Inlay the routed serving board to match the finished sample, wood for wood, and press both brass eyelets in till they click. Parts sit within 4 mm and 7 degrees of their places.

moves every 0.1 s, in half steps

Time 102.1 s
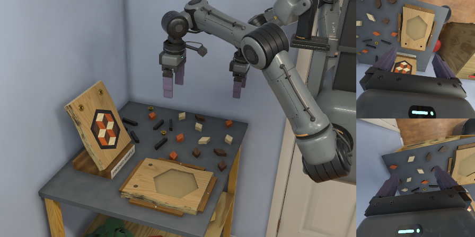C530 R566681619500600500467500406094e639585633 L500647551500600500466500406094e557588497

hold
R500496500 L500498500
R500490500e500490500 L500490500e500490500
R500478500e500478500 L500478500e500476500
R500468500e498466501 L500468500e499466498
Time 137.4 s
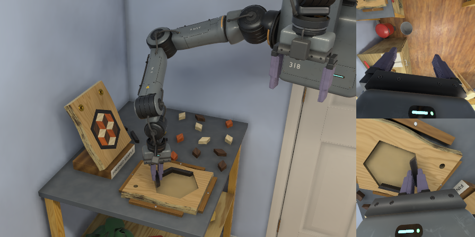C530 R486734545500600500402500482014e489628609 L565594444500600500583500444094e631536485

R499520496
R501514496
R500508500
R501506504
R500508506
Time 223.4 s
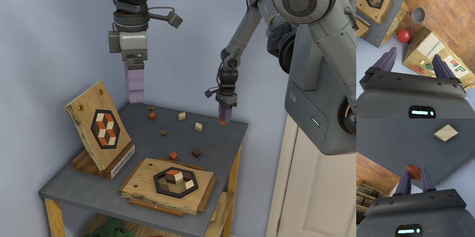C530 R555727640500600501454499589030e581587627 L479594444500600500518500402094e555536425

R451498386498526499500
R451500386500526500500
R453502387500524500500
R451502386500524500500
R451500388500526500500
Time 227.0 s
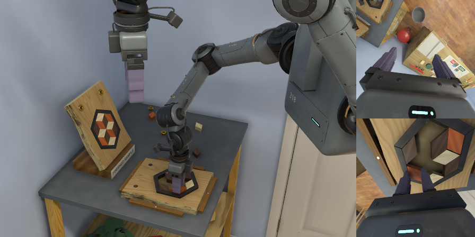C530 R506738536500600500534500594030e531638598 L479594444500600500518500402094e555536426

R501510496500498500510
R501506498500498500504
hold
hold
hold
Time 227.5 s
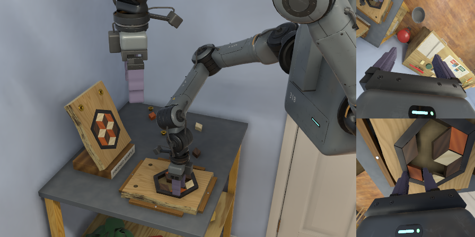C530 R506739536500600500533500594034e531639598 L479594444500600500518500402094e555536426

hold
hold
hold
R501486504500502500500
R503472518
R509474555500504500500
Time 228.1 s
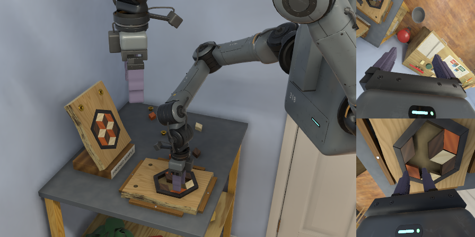C530 R506735539500600500534500594034e532637600 L479594443500600500518500402094e555536426

R518484590500508500510
R526492613500510500500
R524496619500510500500
R524500621500510500500
R525500622500510500500
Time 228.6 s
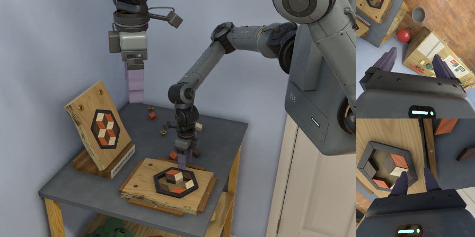C530 R513734570500600500543500590044e549624617 L479594444500600500518500402094e555536426

R525500622500510500500
R525500622500510500500
R525500624500510500500
R525500624500510500500
R525500624500510500500
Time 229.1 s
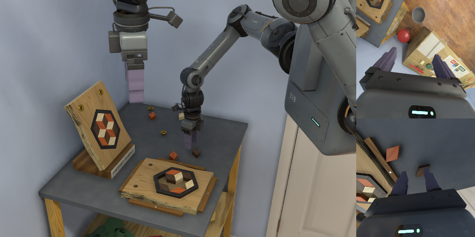C530 R519734604500600500551500586044e564610625 L479594444500600500518500402094e555536426

R524500621500510500500
R524500621500510500500
R525500622500510500500
R525500622500510500500
R524502619500510500500
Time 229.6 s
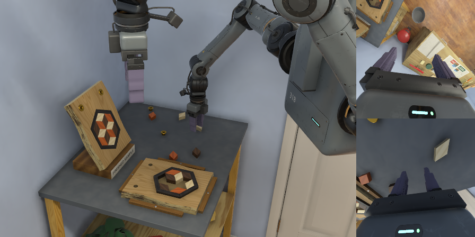C530 R526734638500600500559500581044e569604627 L479594444500600500518500402094e555536426

R520502604501510502500
R518502584502508501500
R513504558500504500500
R505506533500502500500
R502506513
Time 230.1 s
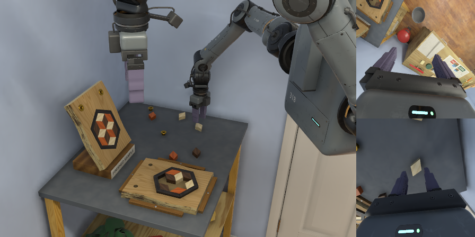C530 R529735655500600500563500578044e568606627 L479594444500600500518500402094e555536426

hold
hold
R500500500
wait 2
R500512500500502500500
R500524500
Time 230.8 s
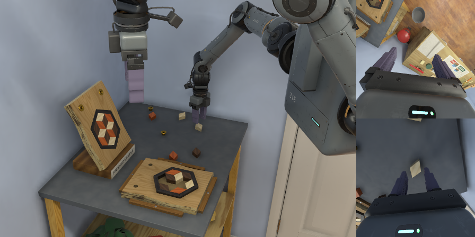C530 R529737655500600500564500577044e568607627 L479594444500600500518500402094e555536426

R500532500500502500500
R500532500
R500526500
R500518500500500500475
hold
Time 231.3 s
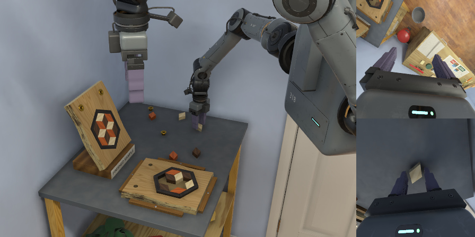C530 R529744655500600500564500577044e565613625 L479594444500600500518500402094e555536426

R502502501
hold
hold
hold
R500498500
R498484499
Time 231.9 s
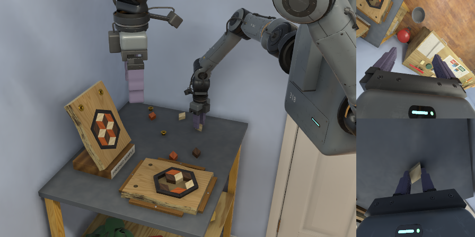C530 R530743655500600500564500577030e565613625 L479594444500600500518500402094e555536426

R496468493500502500500
R488448468500506500500
R478436438500512500500
R468442414500516500500
R463458398498518499500e516482502 Le500500500
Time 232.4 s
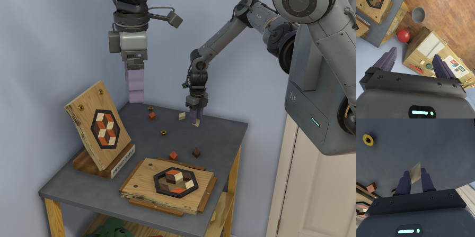C530 R524729640500600501572500570030e570602627 L479594444500600500518500402094e555536426

R459478388498520499500
R458490386500520500500
R460498385500520500500
R457500382498522499500
R456502383498522499500
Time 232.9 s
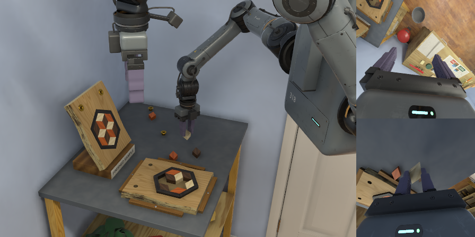C530 R513727609500600500584500554030e566606626 L479594444500600500518500402094e555536426

R458502384500520500500
R460500385500520500500
R458500384500522500500
R458500386500522500500
R458500384500520500500e429546457
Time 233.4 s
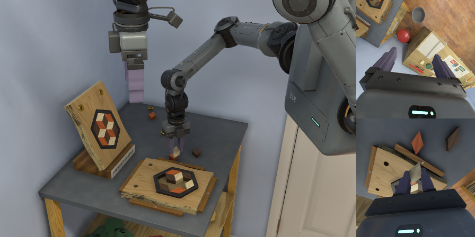C530 R502727577500600500593500536030e551619620 L479594444500600500518500402094e555536426

R460502387500520500500e427544450
R459500390500520500500e429542444
R467500403501518498500
R472500423500516500500
R481500449500510500500
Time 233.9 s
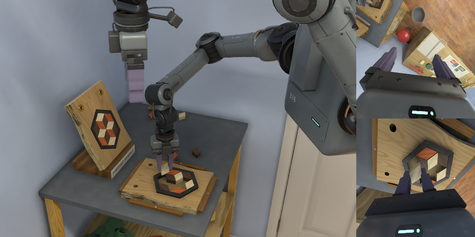C530 R492727551500600500598500520030e534630606 L479594443500600500518500402094e555536426

R490500470500506500500
R494500486
R499500496
hold
hold
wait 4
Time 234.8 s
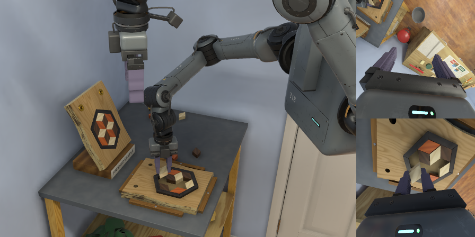C530 R491727548500600500598500518030e532631603 L479594444500600500518500402094e555536426

R498508508
R496516515
R496524520
R496528522500502500500
R497528518
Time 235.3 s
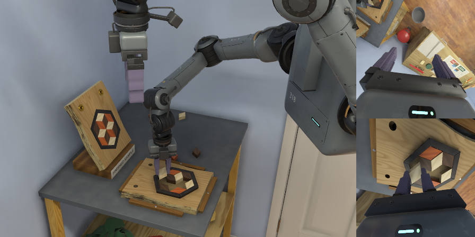C530 R491732552500600500598500518030e533632603 L479594444500600500518500402094e555536426

R497522510
R499516502
R500512500
R499512502
R499514502
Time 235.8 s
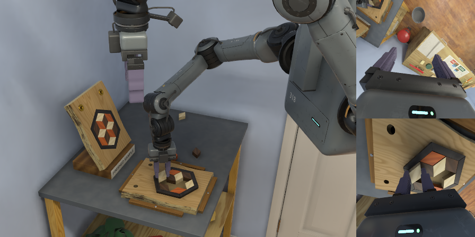C530 R490736553500600500598500517030e533634603 L479594444500600500518500402094e555536426

R500514500
R500512500
hold
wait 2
R500500500500500500510
R500500500500500500504
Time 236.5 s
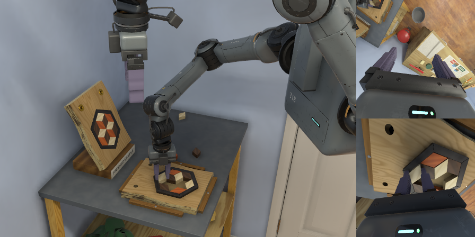C530 R490739554500600500598500517030e533635602 L479594444500600500518500402094e555536426

hold
hold
hold
hold
hold
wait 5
